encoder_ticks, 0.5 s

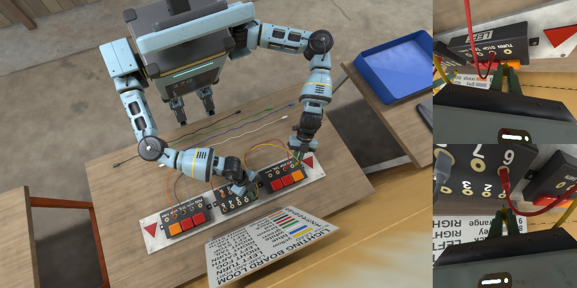R joints 97 7 -83 66 53 -56 35, 681 44 965, 57 31 -76, -49 87 -1, 11. L joints 119 55 -116 93 87 -31 10, 628 292 964, 56 -33 -75, 52 86 1, 11. Torso joints 460. Base. Camera 688 -137 1885, -30 13 -95, 40 91 0
3155,2129,1109,2795,2654,1416,2451,11,3400,2675,729,3108,3038,1701,2161,11,460,0,0,2048

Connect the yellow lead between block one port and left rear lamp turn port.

3145,2126,1108,2786,2649,1424,2448,0,3386,2673,728,3104,3026,1713,2166,0,460,0,0,2048
